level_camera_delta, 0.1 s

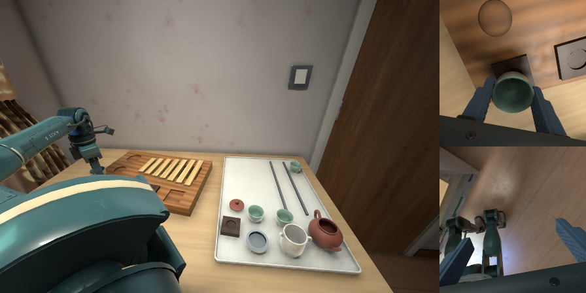R 456 155 -154, 0 100 0, 65 0 -76, 110. L -451 375 493, 0 100 0, 73 0 -68, 47. Base. Head 50 29. Camera 1270, 0 48 88, 100 0 0

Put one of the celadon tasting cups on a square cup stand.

R500500500 L502509501499500500492 B500500500 E500500
